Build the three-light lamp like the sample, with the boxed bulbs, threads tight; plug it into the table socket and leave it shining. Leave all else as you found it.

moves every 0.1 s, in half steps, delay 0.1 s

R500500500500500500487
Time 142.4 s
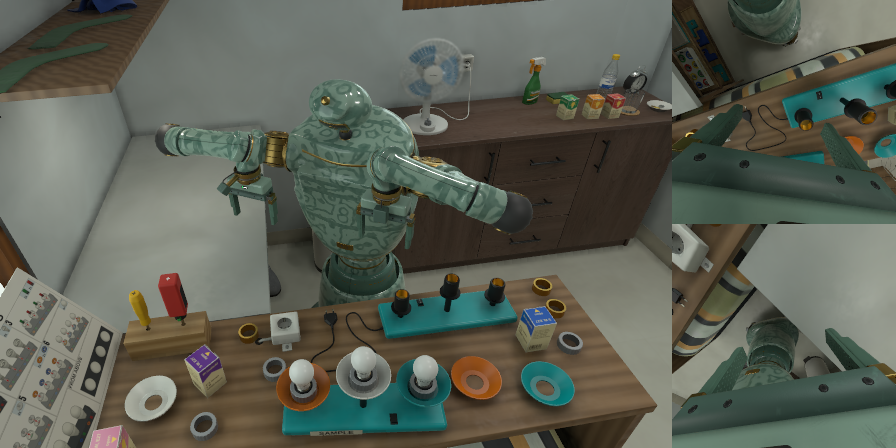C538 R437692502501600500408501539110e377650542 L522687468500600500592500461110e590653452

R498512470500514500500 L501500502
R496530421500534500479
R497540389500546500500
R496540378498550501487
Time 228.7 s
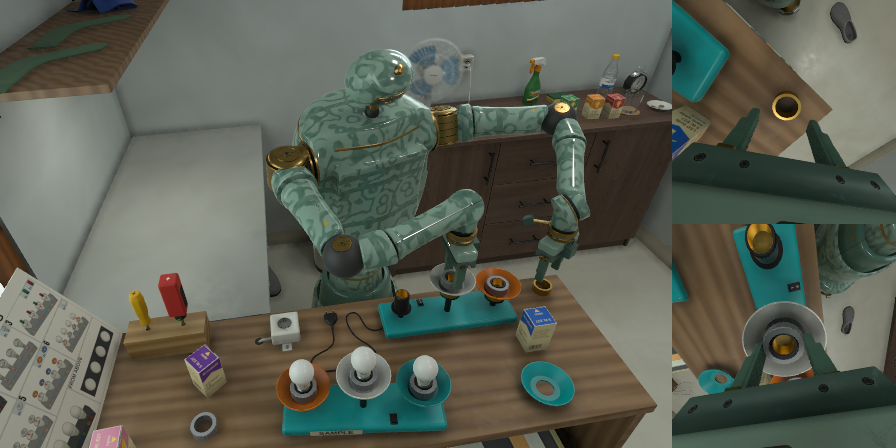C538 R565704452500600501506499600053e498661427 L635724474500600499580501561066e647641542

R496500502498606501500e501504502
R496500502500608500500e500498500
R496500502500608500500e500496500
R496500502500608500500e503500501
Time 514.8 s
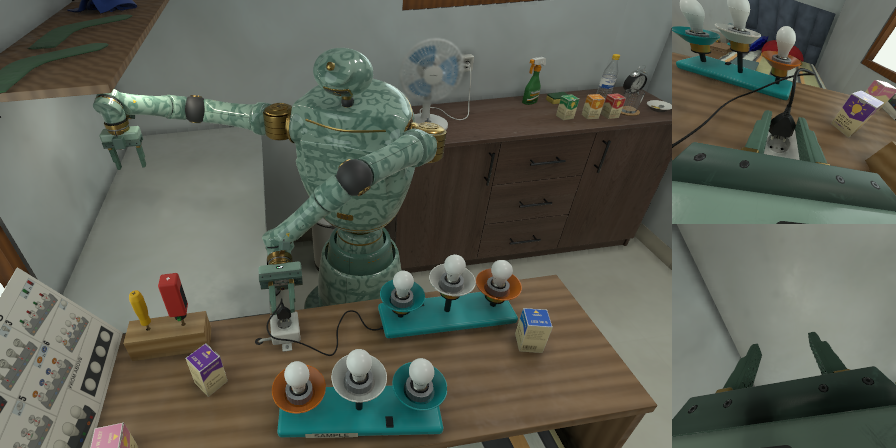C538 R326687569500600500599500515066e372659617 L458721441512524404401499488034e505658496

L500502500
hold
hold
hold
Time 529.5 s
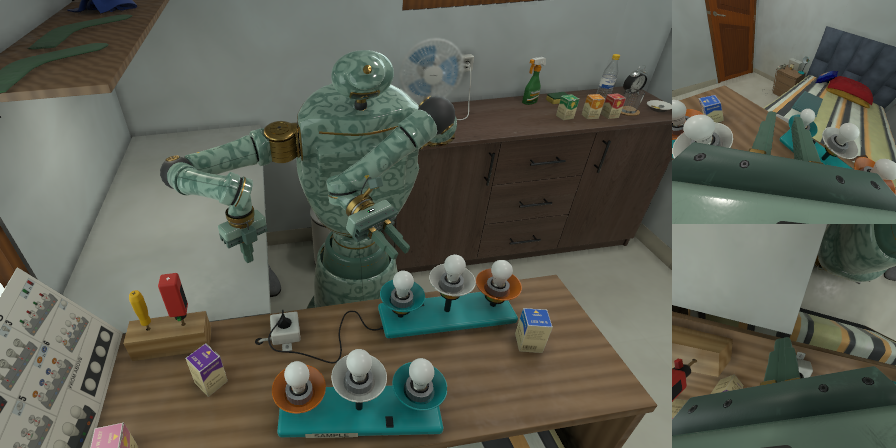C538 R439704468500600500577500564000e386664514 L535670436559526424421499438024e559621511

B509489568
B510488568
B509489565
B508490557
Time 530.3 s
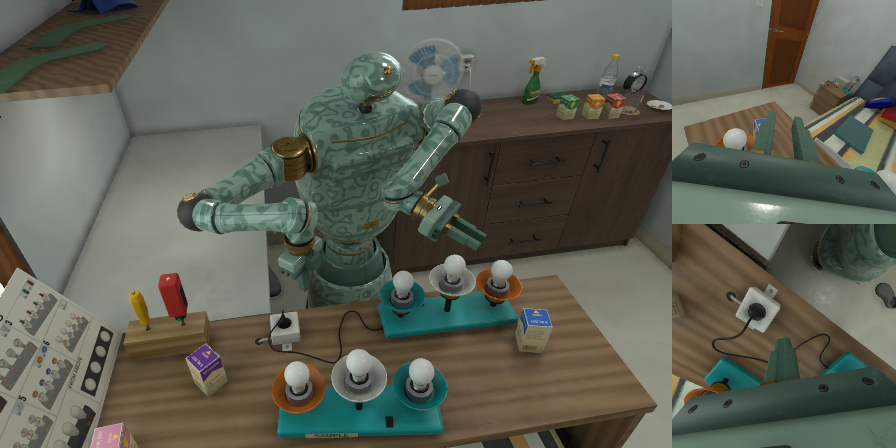C538 R474704445499600500554500584000e409664473 L575670444580526445444499417024e575621522

hold
hold
hold
R520490539506476512500 L518518536511500517500
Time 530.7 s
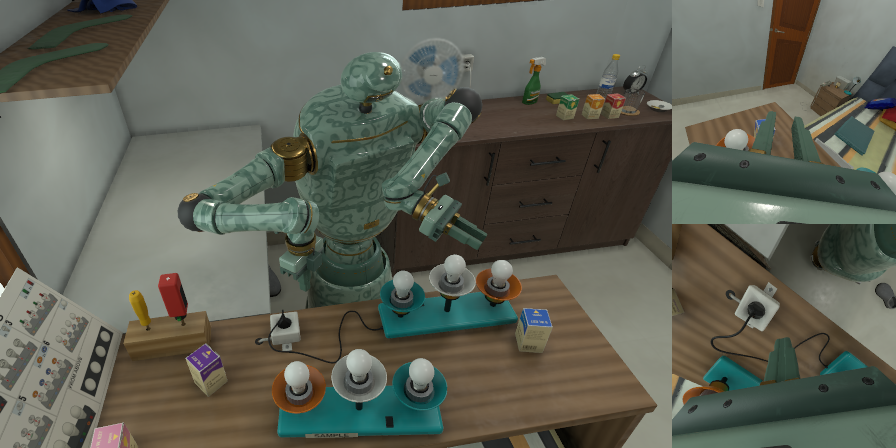C538 R474704445500600500554500584000e409664473 L574670444580526445443499418024e575621522

R541484576512454523500 L535538572523500531500
R560482586510446529500 L546544586526500538500
R563486580509444531500e598452441 L544544586526500538500
R566490572507444532500e616432446 L539544586526500538500
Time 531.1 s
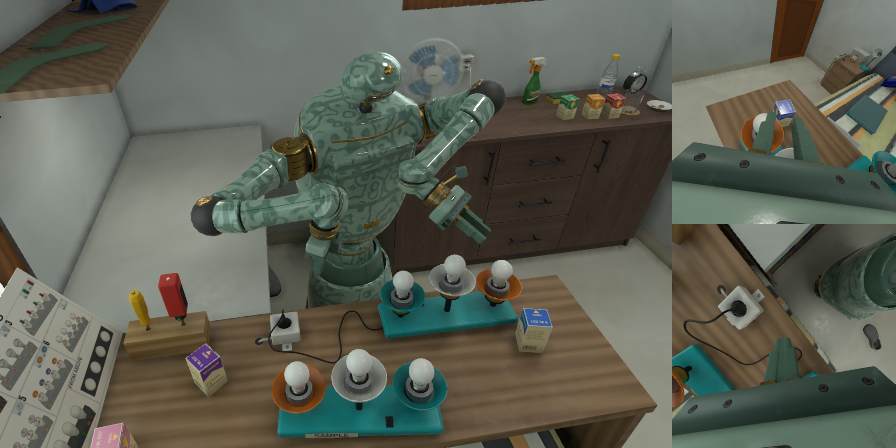C538 R485701462479598503519501598000e425659462 L583678460569554452443499418024e596619530

R570492563503444532500e637434455 L539544586526500538500
R576496558500446531500e653438469 L540544587529500539500
R580500551498446532500e664442486 L538544588529500539500
R584504542493446530500e669452506 L536542587527500540500
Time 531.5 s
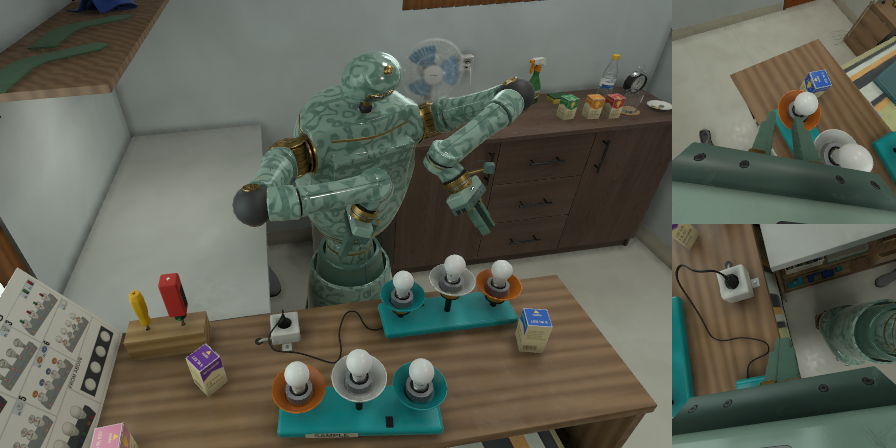C538 R501701475457590489477500597000e458645456 L591688479550580466444499417024e619625543

R590506535489446528500e665464524 L536540587527500540500
R592510527487444527500 L536538589528500537500
R596516516484444526500 L536536587528500537500
R598522504483446524500 L534536588527500540500
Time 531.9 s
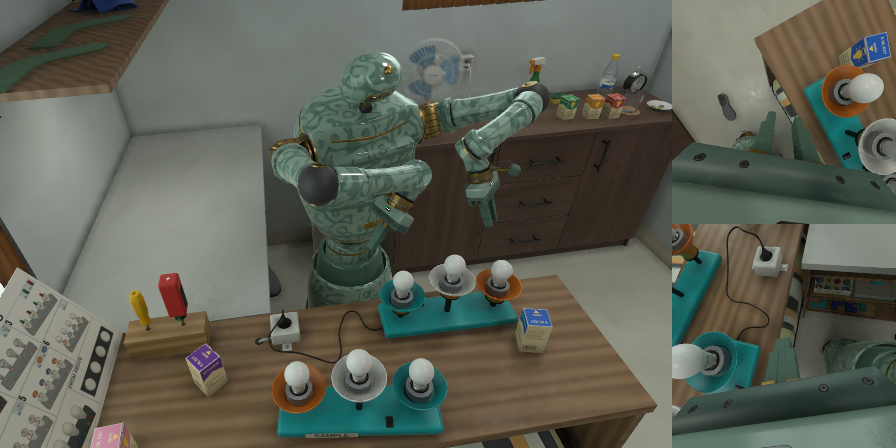C538 R522703481449576460439500579000e493637465 L599696498524596483444500417024e635635561

R600528489480446522500 L532534585526500538500
R596534472476444519500 L526526568520500530500
R586540454476444514500 L517518547515500521500
R572544434475444513500e546530533 L508508525
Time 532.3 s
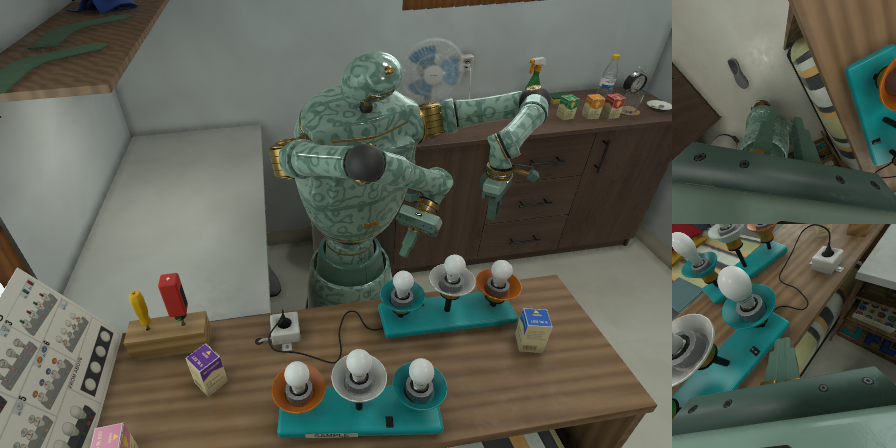C538 R542711476461559430413500549000e514637481 L605702513501600498444499417024e642644576

R554546425476448510500e522534509 L502502508504500503500
R525538435487468505500
R501528453496488500500
R493514472
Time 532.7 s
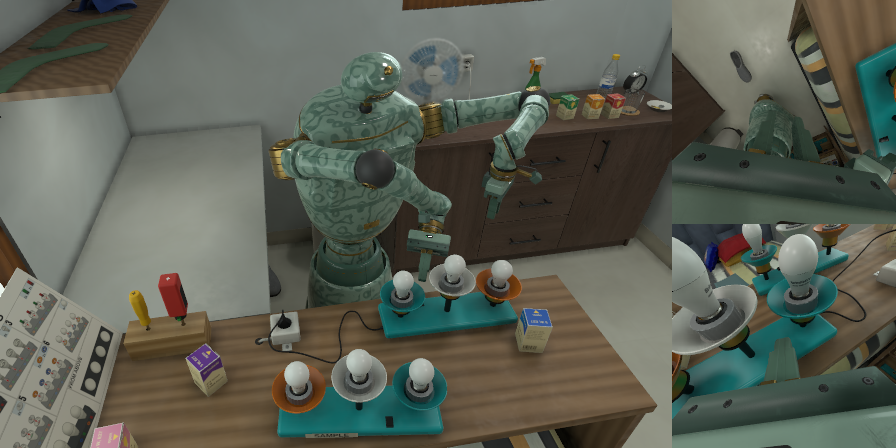C538 R549719462477548416403499526000e517643481 L606703514500600500444500417024e642644577

hold
hold
L500500500
hold
hold
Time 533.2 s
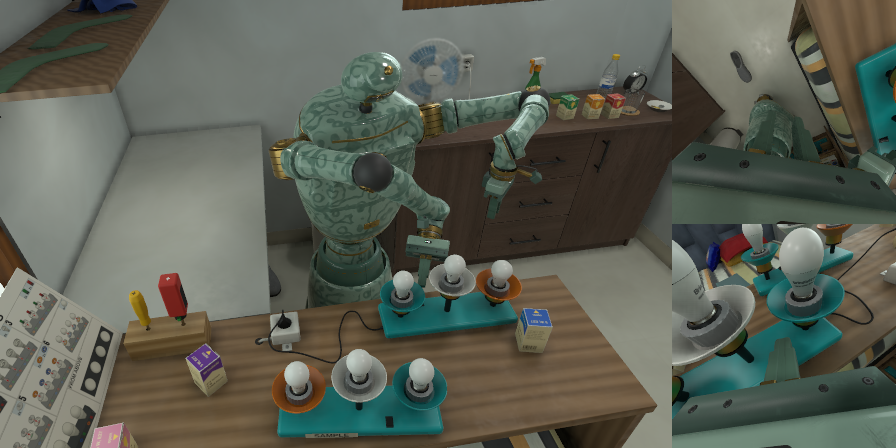C538 R549720461477549416403500526000e516643480 L606703514500600500444500417024e642644577

hold
R500514491
R500528482
R501534479
R502530481
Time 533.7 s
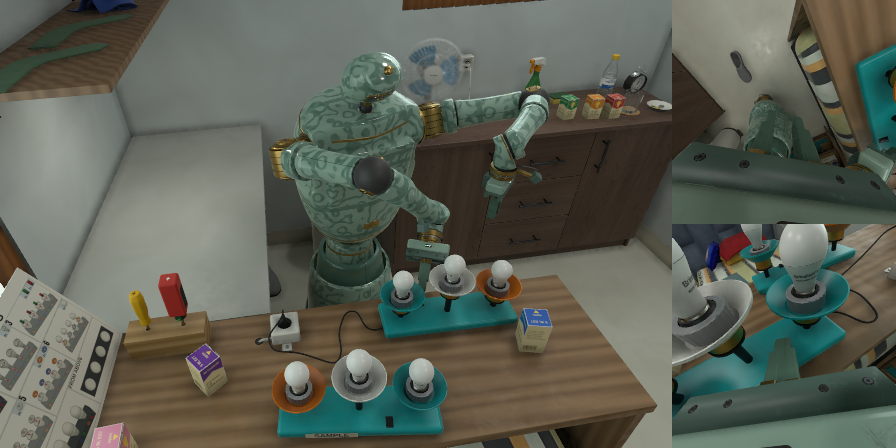C538 R549724459477549416403500526000e516647479 L606703514500600500444500417024e642644577

R501518488
hold
hold
hold
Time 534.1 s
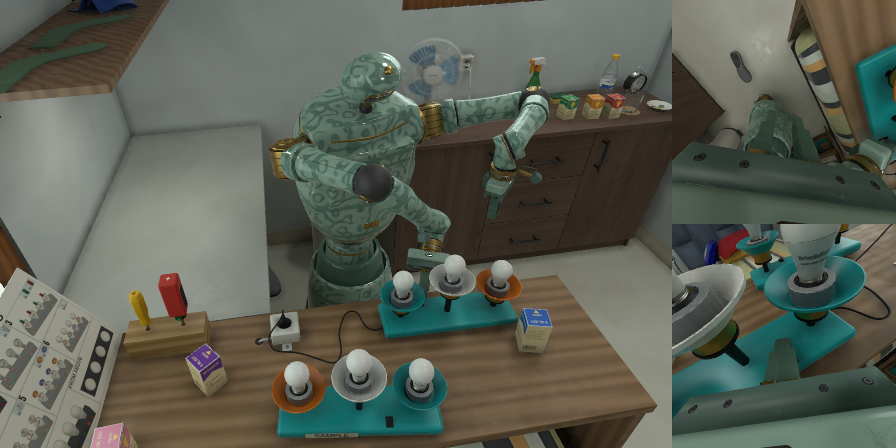C538 R549727456477549416403500526000e516649479 L606703514500600500444500417024e642644577

R500500500
R500504500
R499506503
R499506503
R500508500
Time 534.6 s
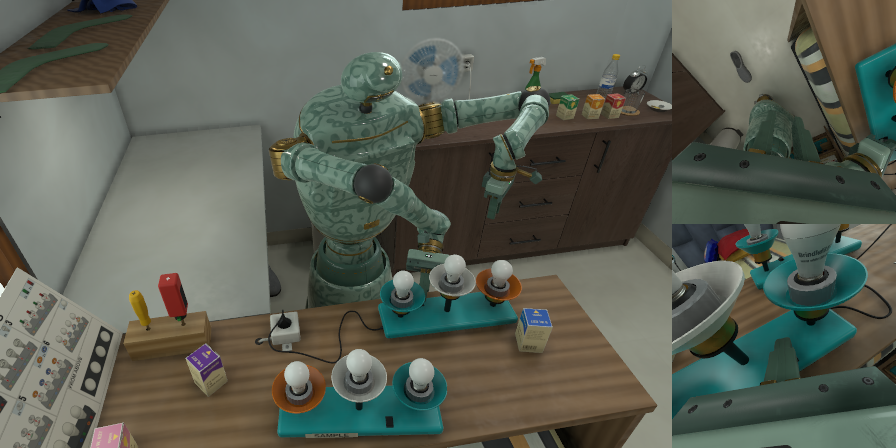C538 R549728456477549416403500526000e517650479 L606703514500600500444500417024e642644577

R500508500
R498508501
R498510501
R499510503
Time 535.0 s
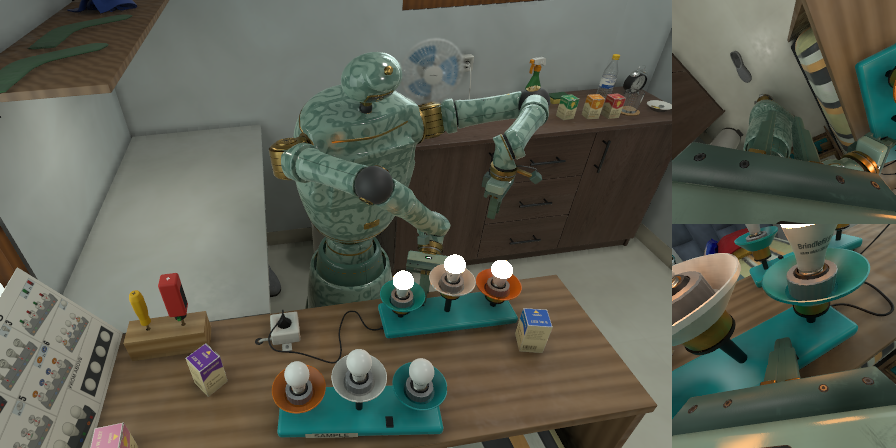C538 R549730456477548415403500526000e517652479 L606703514500600500444500417024e642644577

R499512503
R498500501502500499500
hold
hold
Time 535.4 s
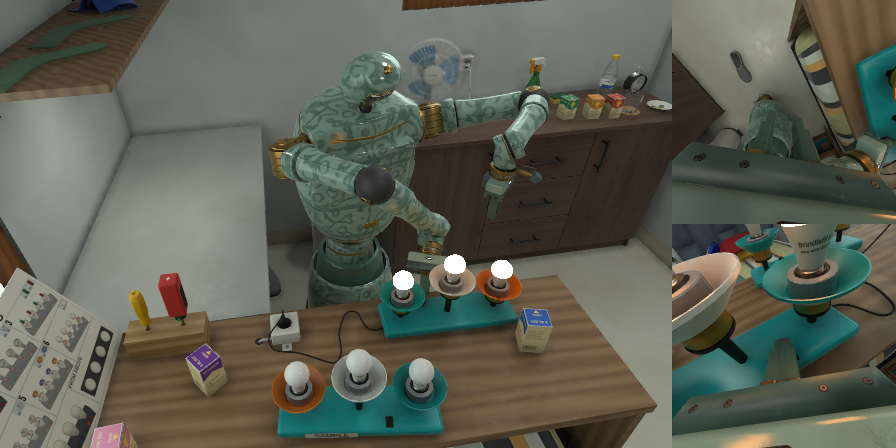C538 R549730456478547415403500526000e517651479 L606703514500600500444500417024e642644577

hold
hold
hold
R499486503
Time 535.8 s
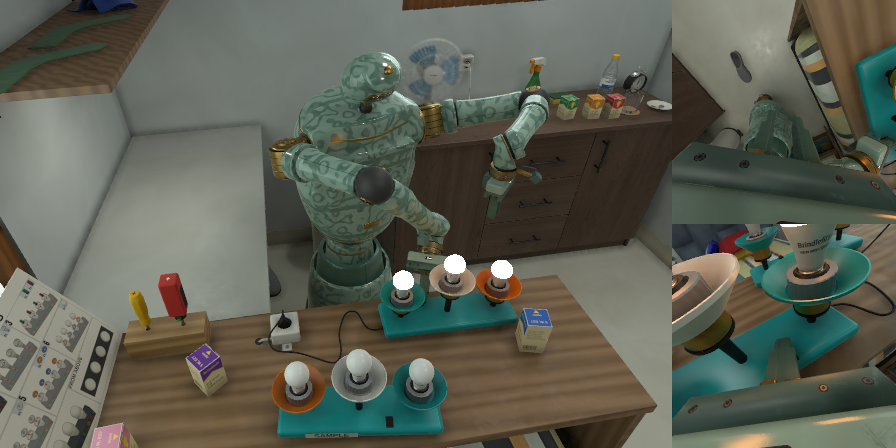C538 R549730456477548415403501526000e517651479 L606703514500600500444500417024e642644577

R499474503
R499478503
hold
hold
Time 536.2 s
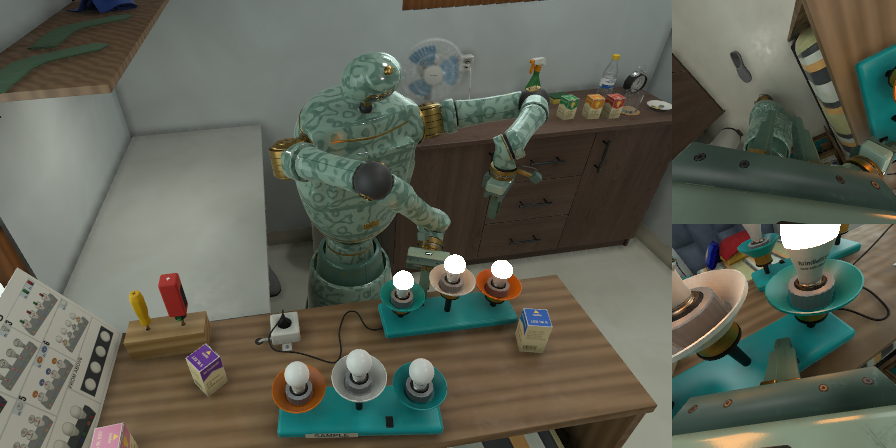C538 R549726457478548415403501526000e516648479 L606703514500600500444500417024e642644577

hold
R508478529 L498498501500500500516
R517456561500500500510
R519446573500500500507
R515444573500500500530 L501500502
